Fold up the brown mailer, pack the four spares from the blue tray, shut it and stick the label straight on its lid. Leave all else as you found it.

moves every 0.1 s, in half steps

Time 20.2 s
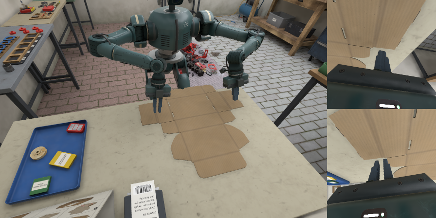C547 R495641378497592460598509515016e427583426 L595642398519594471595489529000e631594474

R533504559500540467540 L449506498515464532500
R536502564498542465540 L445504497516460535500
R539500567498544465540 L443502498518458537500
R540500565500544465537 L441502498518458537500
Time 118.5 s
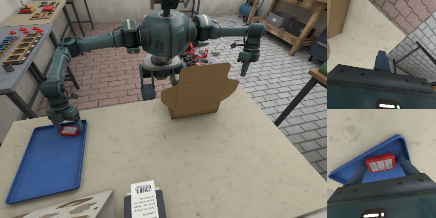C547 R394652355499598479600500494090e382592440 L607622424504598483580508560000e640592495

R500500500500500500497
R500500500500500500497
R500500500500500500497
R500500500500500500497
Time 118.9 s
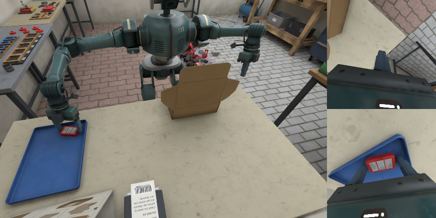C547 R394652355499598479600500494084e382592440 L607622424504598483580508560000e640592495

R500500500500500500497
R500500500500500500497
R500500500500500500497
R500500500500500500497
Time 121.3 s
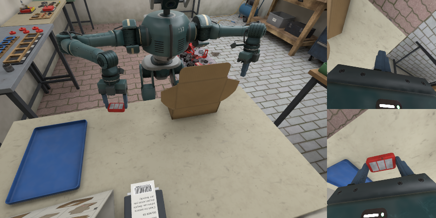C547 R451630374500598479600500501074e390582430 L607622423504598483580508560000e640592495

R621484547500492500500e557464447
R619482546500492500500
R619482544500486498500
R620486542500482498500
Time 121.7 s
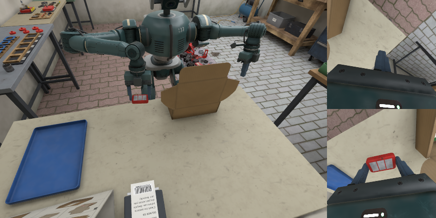C547 R478626384501598479600501509074e405575418 L607622424504598483580508560000e640592495

R622490541500482498500e592466452
R624492541500486498500
R623494539500492500500
R622494541
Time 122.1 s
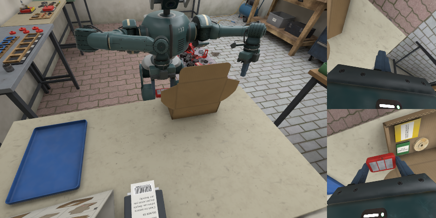C547 R504624393503598479598501519074e427568408 L607622424504598483580508560000e640592495

R622494541500498498500
R622496543e621484491
R622502543e623488500
R618512540e621498508
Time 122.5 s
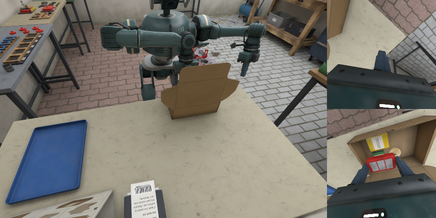C547 R531624403504598480598500519074e454565405 L607622424504598483580508560000e640592495

R607538535500498500500
R590566530
R553592518
R517606506
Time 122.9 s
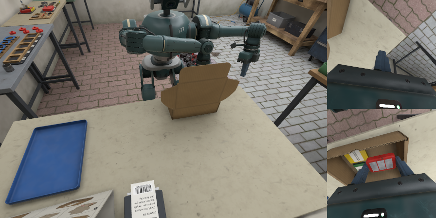C547 R550637410503598480598501520074e475571407 L607622424504598483580508560000e640592495

R498592498
R498566498498498498510
R498534500
R498510500500500500500
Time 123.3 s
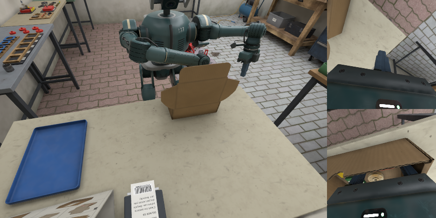C547 R550652409505598479598500521084e476579405 L607622424504598483580508560000e640592495

hold
R500500500
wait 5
R498500500
hold
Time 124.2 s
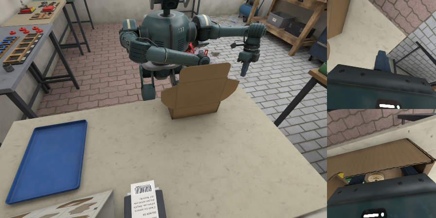C547 R550652409504598480598500520084e476579405 L607622424504598483580508560000e640592495

hold
hold
R500460500
R500418500
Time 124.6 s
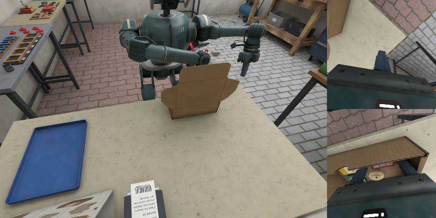C547 R550646409504598480598500520084e476577405 L607622423504598483580508560000e640592495

R500402500
R498406498504500501460
R482414488508500502460
R462426477510500502460
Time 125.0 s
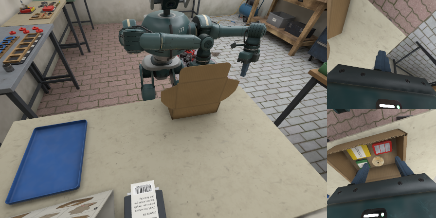C547 R547626408504599483598500521069e472569407 L607622424504598483580508560000e640592495

R442444465512502503460
R429462458512502503465e430490491
R424470455514500503500e426494492
R427472458514500503500
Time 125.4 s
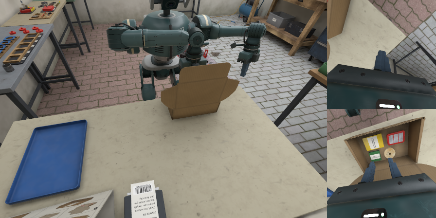C547 R531618399502600493598500520033e457566405 L607622424504598483580508560000e640592495

R454482474508500502500
hold
R500500500
hold
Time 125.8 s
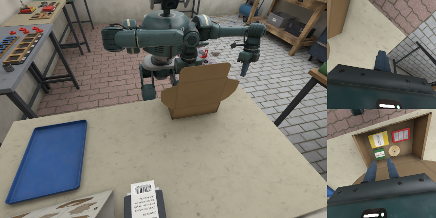C547 R528616396501600495598500520030e452566404 L607622424504598483580508560000e640592495

B499500500
B492503500
B478509499
B464516498
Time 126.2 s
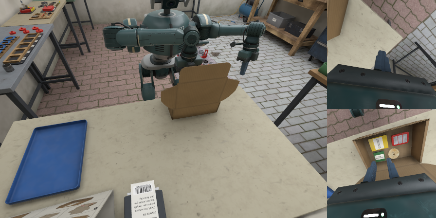C547 R529616402501600495598500520030e453566409 L608622429504598483580507560000e641592499

B455520498
B453521498
B458518499
B468514499
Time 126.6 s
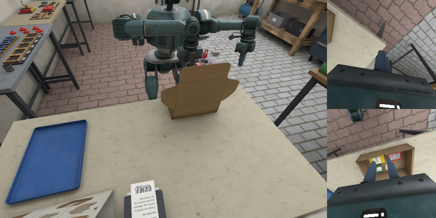C547 R532616422501600495598500520030e457566430 L612622448503598482580508559000e645592519

B482508499
hold
hold
R498502498
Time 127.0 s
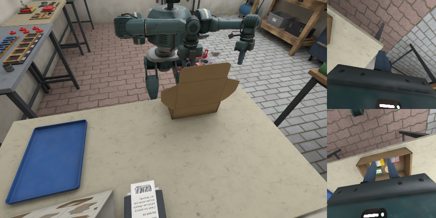C547 R533616426501600495598500519030e457566435 L613622452503598483580508559000e646592524

hold
hold
hold
R467490481507520495503 L480480469507480514532
R434480464517538489500 L459460440513462527500
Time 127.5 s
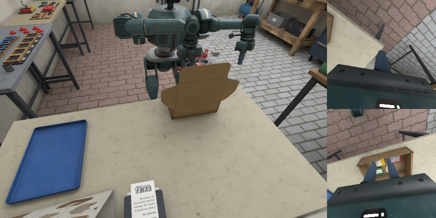C547 R531615425502600496599498514032e454567435 L612620450500599485576510564001e646591520

R418476452519546486500 L450452426516456530500
R421476455519548488500 L453454429516454530500
R423474458519546488500 L453454429514454531500
R423476458519546488500 L451454429514454531500
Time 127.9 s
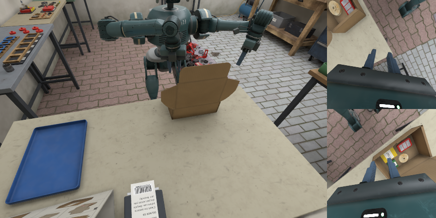C547 R515611416512599507598490482033e437570436 L602611437483598493551515584032e640588500

R421476455519546488500e437506520 L456458428514454531500
R423476456519546488500 L462464425514454530500
R423476456519546488500 L470472418514456530500
R426478454519546490500 L477482412512458529500
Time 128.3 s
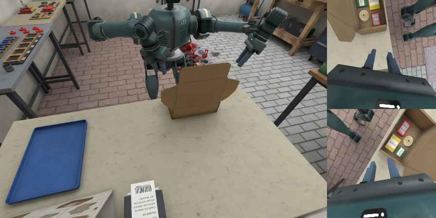C547 R496605405527595516582486444033e423572441 L592601418460592495512511599032e632585485

R437480450521546488500 L491494406513460527500
R454482446519548488500 L497504405511462525500
R475490436519550488500 L495518405508470520500
R498496430519548488500 L493528415505480513500
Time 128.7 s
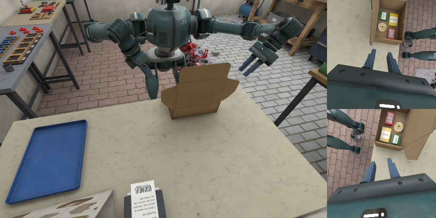C547 R486601393542589517555490417033e420574442 L590601397445583490484501599032e620584473

R518502424519548488500 L494522448
R530504423519546488500 L500510482
R538516426514536491500
R540526435507522495500
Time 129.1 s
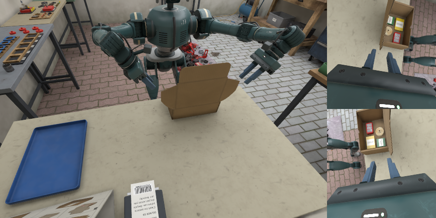C547 R490601379554583514527498404033e432576436 L590604391444582489480500598032e614584468

R527520461502510498500
R511508486
R500500498 L500498502500498500500
R500500500
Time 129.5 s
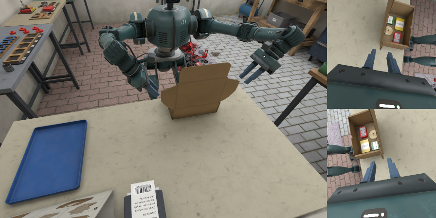C547 R495605371556582512520500402033e439578433 L590604391444582488480500598032e614584468

L500500500500500500500
R502504500 L498504500
R514522501 L484522497
R530542502 L472542496500498500500
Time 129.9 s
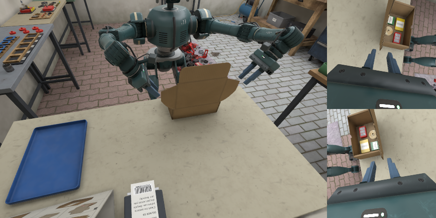C547 R496607372556582512521500402033e439578433 L588606391444582488480500598032e614585468

R536552503500498500500e503516496 L466552495
R534548505 L466550495500498500500
R520528504500498500500 L478530496
R506510501 L492510498
